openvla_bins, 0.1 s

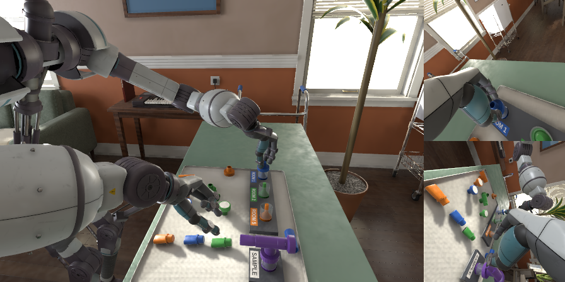R 7 196 624, 66 72 23, 15 -43 89, 24, tips 21 27 153, 22 89 155, 9 54 93. L 205 79 964, 3 90 42, -69 33 -65, 29, tips 22 -33 153, 30 -82 154, 6 -83 154. Base. Camera 592, -3 -90 -43

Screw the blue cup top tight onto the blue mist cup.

128 128 128 128 128 128 53 128 128 128 128 128 128 128 128 128 128 128 128 128 128 128 58 128 126 128 128 129 128 128 129 128 128 128 128
